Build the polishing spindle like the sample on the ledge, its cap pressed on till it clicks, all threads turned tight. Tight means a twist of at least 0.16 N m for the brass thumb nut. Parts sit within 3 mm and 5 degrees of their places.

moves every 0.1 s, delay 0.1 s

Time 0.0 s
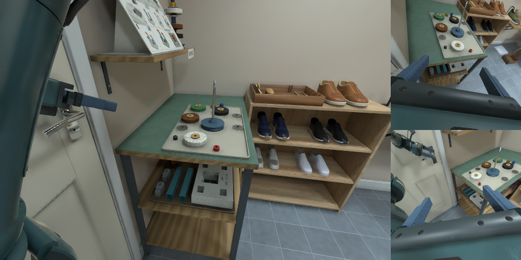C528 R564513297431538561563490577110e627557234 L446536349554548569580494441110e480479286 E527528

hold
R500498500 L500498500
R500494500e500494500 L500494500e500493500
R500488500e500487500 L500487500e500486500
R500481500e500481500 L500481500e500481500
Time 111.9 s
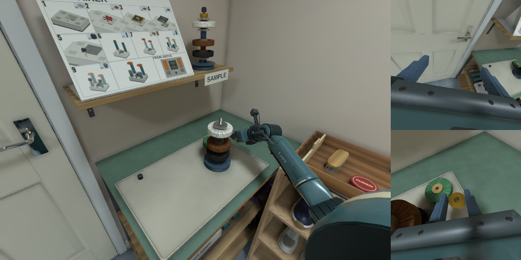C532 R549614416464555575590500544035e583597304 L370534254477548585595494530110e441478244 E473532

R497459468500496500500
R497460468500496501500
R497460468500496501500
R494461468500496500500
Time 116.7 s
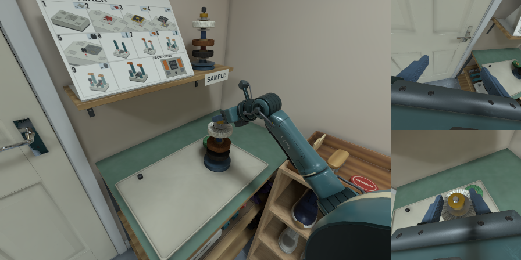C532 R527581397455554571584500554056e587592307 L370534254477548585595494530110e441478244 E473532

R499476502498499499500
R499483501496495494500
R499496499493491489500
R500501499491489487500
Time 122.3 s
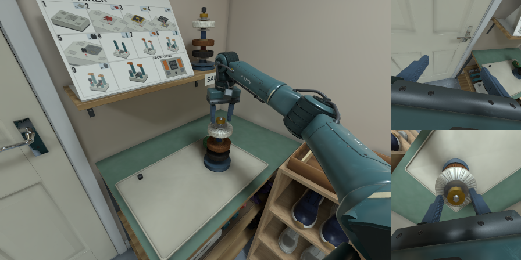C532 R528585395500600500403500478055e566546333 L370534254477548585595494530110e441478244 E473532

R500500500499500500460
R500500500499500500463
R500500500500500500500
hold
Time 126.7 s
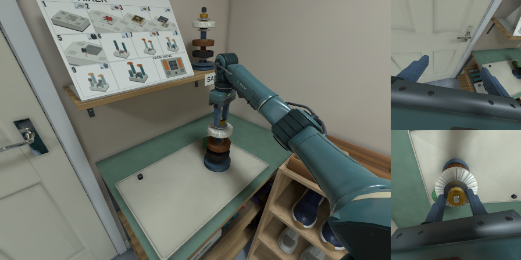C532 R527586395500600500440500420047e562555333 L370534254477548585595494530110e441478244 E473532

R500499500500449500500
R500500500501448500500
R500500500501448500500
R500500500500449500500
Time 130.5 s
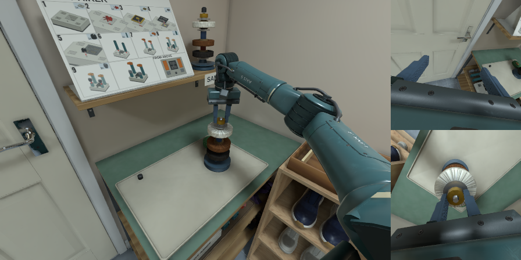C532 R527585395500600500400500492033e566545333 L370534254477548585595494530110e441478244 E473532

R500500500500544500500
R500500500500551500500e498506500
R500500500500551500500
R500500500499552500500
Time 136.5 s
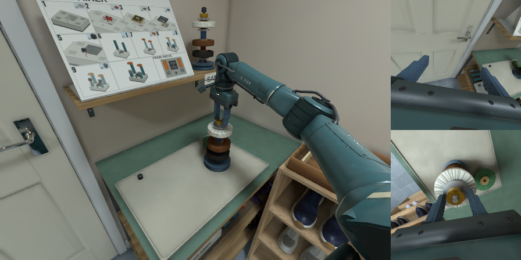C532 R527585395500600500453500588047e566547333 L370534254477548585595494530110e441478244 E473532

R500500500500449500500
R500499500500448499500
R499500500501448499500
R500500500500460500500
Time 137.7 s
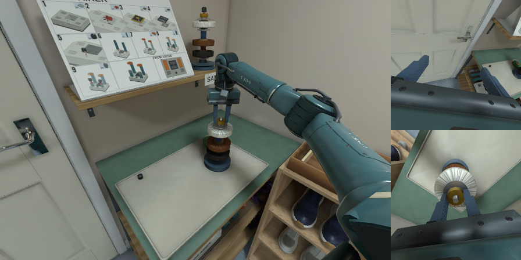C532 R527586395500600500400500492033e567546333 L370534254477548585595494530110e441478244 E473532

R500500500500500500500
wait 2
R500500500500522500500
R500500500500543500500
R500500500499551501500
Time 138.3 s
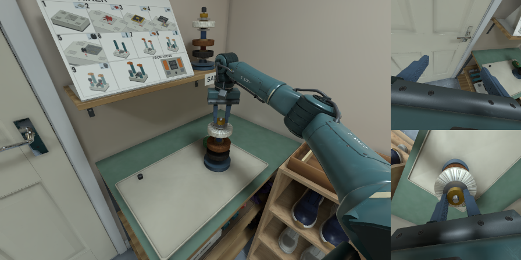C532 R527586395500600500400500506033e566546333 L370534254477548585595494530110e441478244 E473532

R500500500499551501500
R500500500499551501500
R500500500499552501500
R499500500500552501500
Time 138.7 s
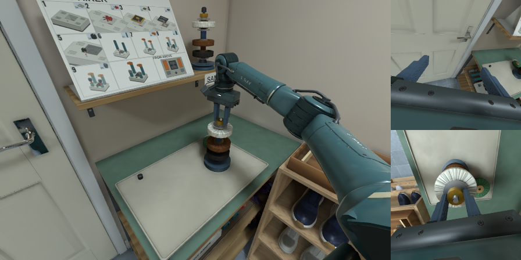C532 R528586395500600500425500567033e566547333 L370534254477548585595494530110e441478244 E473532

R499500501500552501500
R499500501499552501500
R499500501500551501500
R499500501500551501500
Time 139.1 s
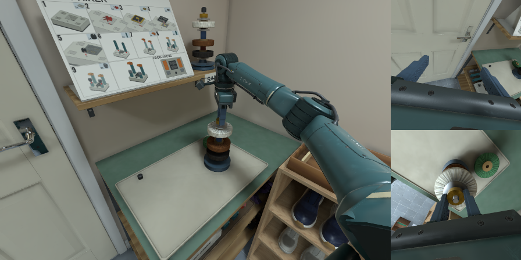C532 R528586395501600500505500600033e566547333 L370534254477548585595494530110e441478244 E473532

R499500501500552501500
R499500502500552501500e497505500
R499500502500552501500
R499500502500552501500
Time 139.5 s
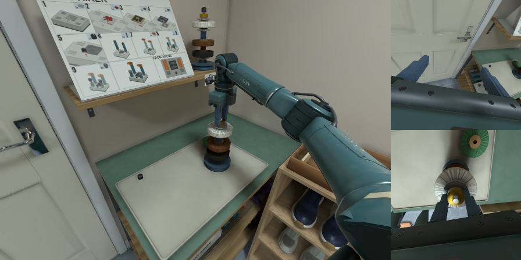C532 R527586395501600500574499568033e565549333 L370534254477548585595494530110e441478244 E473532

R500500502500552501500
R500500502500552501500
R500500502500552501500
R500500502500552501500
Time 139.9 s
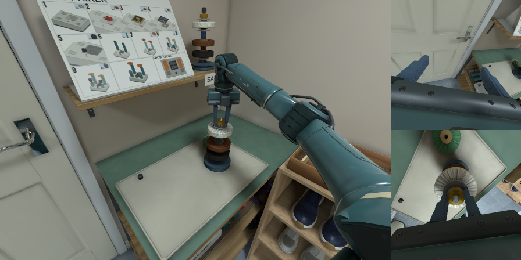C532 R527586395501600500600499496033e564550333 L370534254477548585595494530110e441478244 E473532

R500500502501552501500
R500500502501552501500
R501500502500552501500
R501500502501552501500
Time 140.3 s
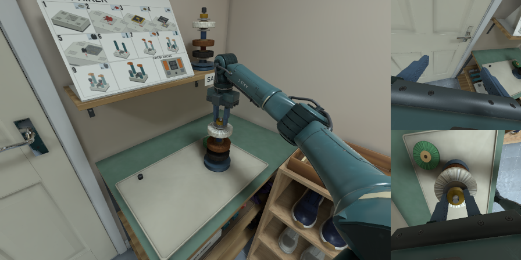C532 R527586395501600499568499427033e564551333 L370534254477548585595494530110e441478244 E473532

R501500502501552501500e497508500
R501500502501552501500
R501500502501552501500
R501500501501552501500
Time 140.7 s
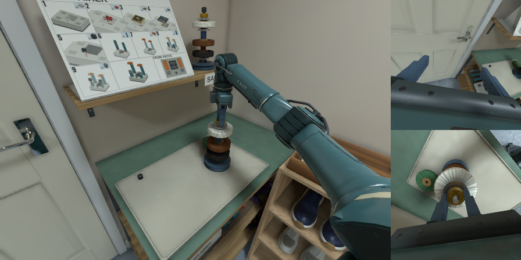C532 R527586395501600499496499400033e562553333 L370534254477548585595494530110e441478244 E473532

R501500501501548501500
R501500501500530500500
hold
R501500501501502500500
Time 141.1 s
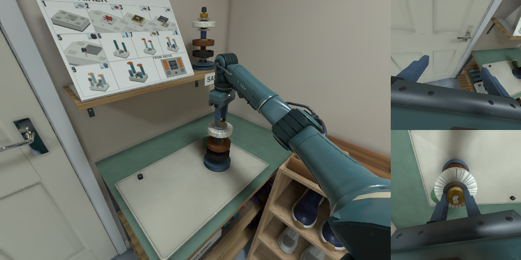C532 R527586395500600499437500423033e561555333 L370534254477548585595494530110e441478244 E473532

hold
hold
R501500501500499500514
hold
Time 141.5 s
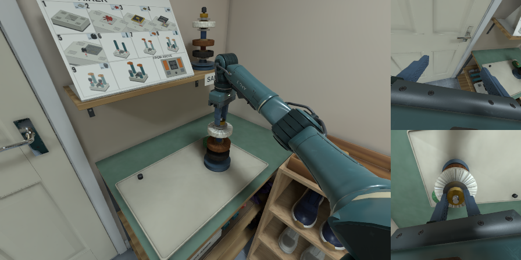C532 R527586395500600500435500424033e561555333 L370534254477548585595494530110e441478244 E473532

hold
hold
R500500499501496500500
R500500499501478500500
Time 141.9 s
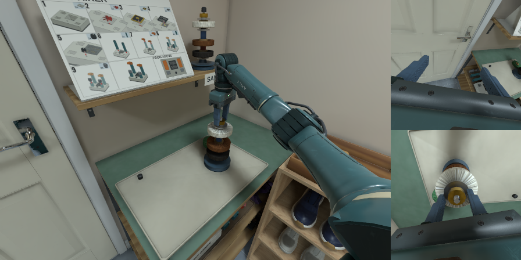C532 R527586395500600500435500424047e561555333 L370534254477548585595494530110e441478244 E473532

R500500500500459500500
R500500501500450500500
R500500500500449500500
R500500500500449500500
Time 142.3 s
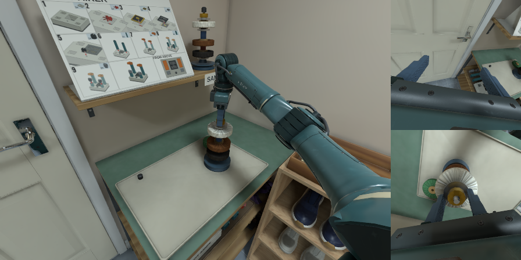C532 R527586395500600500482500402047e562554333 L370534254477548585595494530110e441478244 E473532

R500500500501449500500
R500500500501449500500
R500499500500448500500
R500500500500448500500
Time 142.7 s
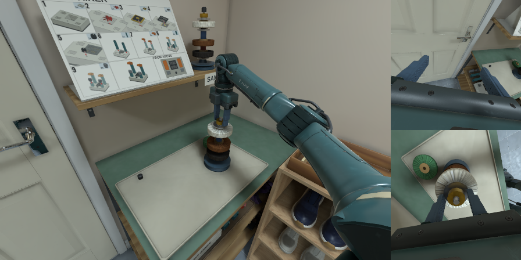C532 R527586395500600500557500418047e564552333 L370534254477548585595494530110e441478244 E473532

R500500500501448500500
R500500500501448500500
R500500500501449500500
R500500500501448500500
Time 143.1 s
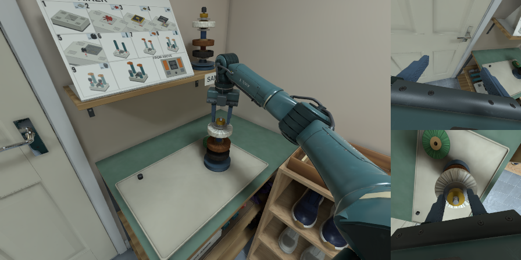C532 R527586395500600500598500482047e565550333 L370534254477548585595494530110e441478244 E473532

R500500500500448499500
R500500500500449499500
R499500500500448500500
R500500500500448500500
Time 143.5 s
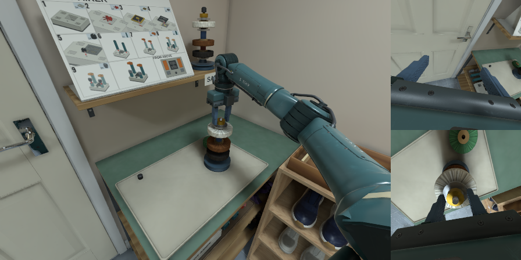C532 R527586395500600500582500557047e565549333 L370534254477548585595494530110e441478244 E473532

R501500500501449500500
R500500500501449500500
R500500500500448500500
R500500500500448500500
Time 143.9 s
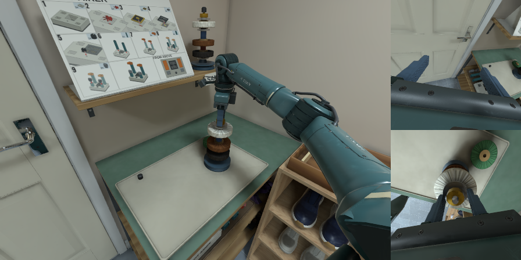C532 R527586395500600500519500598047e566548333 L370534254477548585595494530110e441478244 E473532

R500500500500449500500
R500499500500448500500
R500500500501448500500
R500500500501449500500
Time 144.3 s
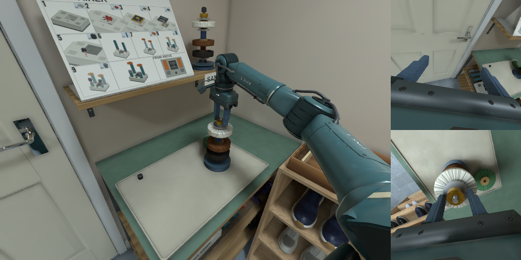C532 R527586395500600500452500588047e566547333 L370534254477548585595494530110e441478244 E473532

R500500500500448500500
R500500500500448499500
R500500500501452500500
R500500500500470500500
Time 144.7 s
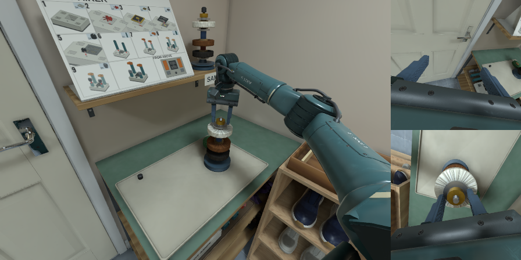C532 R527586395500600500402500518047e567546333 L370534254477548585595494530110e441478244 E473532

R500500500
R499500500500498500500
R500500500500500500460
R500500500500500500460
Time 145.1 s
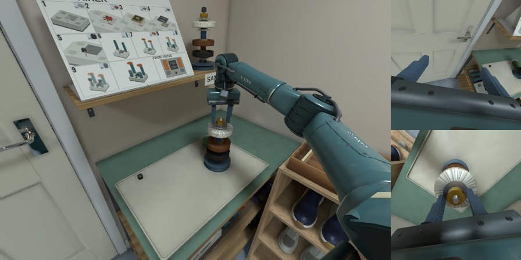C532 R527586395500600500400500491047e567545333 L370534254477548585595494530110e441478244 E473532

R500500500500500500460
R500500500500500500465
hold
hold
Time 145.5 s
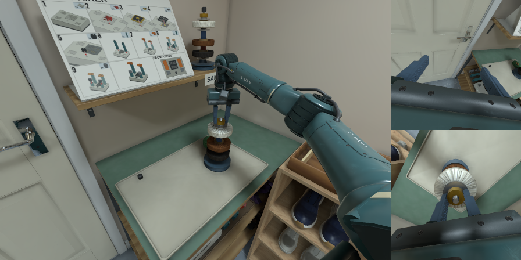C532 R527586395500600500400500491033e567545333 L370534254477548585595494530110e441478244 E473532

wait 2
R500500500500522500500
R500500500500544500500
R500500500500551500500
R500500500500552500500e498506500
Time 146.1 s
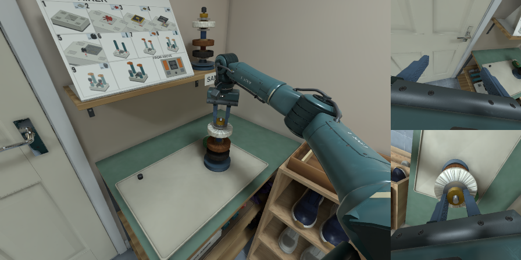C532 R527586395500600500403500523033e567546333 L370534254477548585595494530110e441478244 E473532

R500500500499552501500
R500500500499552501500
R500500500499553501500
R499500500500552501500
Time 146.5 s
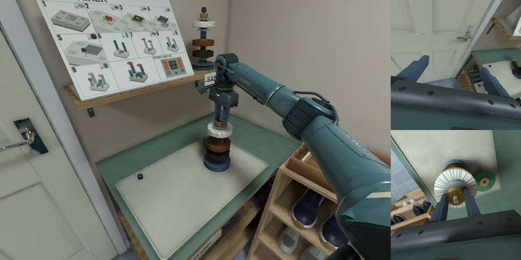C532 R528586395500600500457500590033e566548333 L370534254477548585595494530110e441478244 E473532

R499500501500551500500
R499500501499552501500
R499500501500552501500
R499500501500552501500
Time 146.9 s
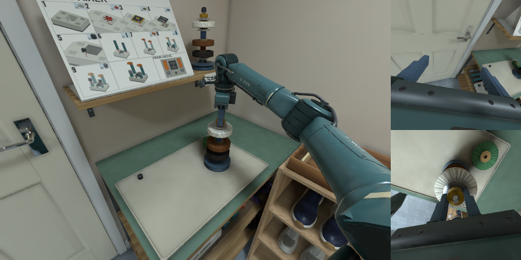C532 R527586395500600500534500594033e566548333 L370534254477548585595494530110e441478244 E473532

R499500501500551501500
R499500502500551501500
R500500502499552501500
R500500502500552501500
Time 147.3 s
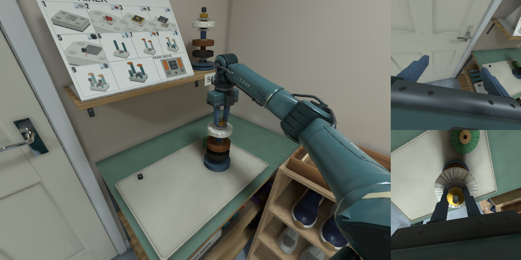C532 R527586395501600500590499544033e565549333 L370534254477548585595494530110e441478244 E473532

R500500501500552501500
R500500502500552501500
R500500502500552501500
R500500502500552501500
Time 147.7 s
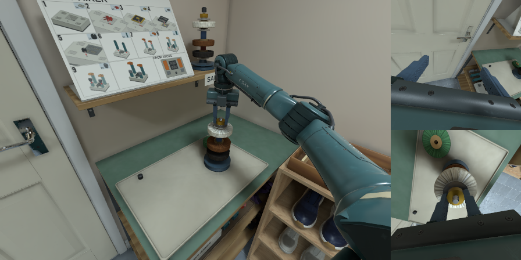C532 R527586395501600500594499467033e565550333 L370534254477548585595494530110e441478244 E473532

R500500502500552501500e497506499
R501500502500552501500
R501500502501552501500
R501500502501552501500
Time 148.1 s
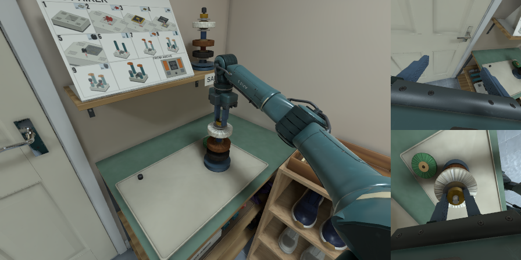C532 R527587395501600499552499415033e563552333 L370534254477548585595494530110e441478244 E473532

R501500502500552501500
R501500501501553501500
R501500501501552501500
R501500501500548501500
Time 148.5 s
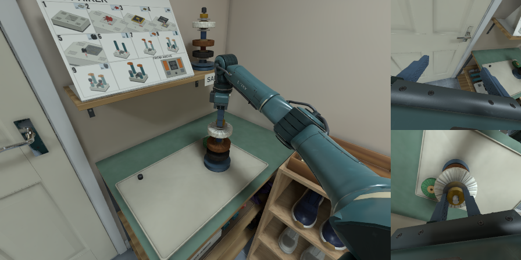C532 R527587395500600500466500406033e562554333 L370534254477548585595494530110e441478244 E473532

R501500501500530501500
hold
R501500501500502500500
hold
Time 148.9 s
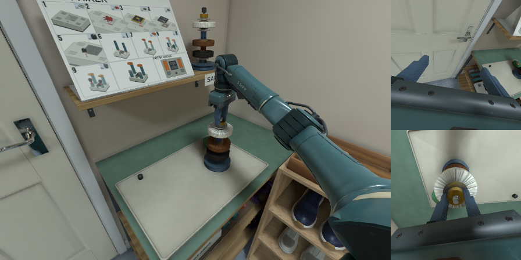C532 R527587395500600500435500424033e562555333 L370534254477548585595494530110e441478244 E473532

hold
R501500500500500500514
hold
hold
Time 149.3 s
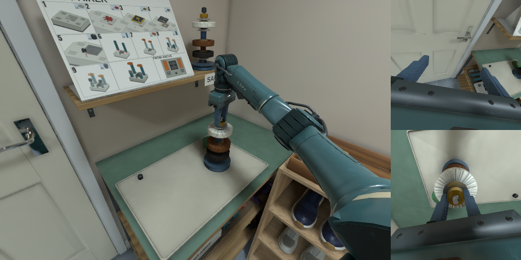C532 R527587395500600500434500424037e562555333 L370534254477548585595494530110e441478244 E473532

hold
R500500500501496500500
R500500500501478500500
R500500500500458500500
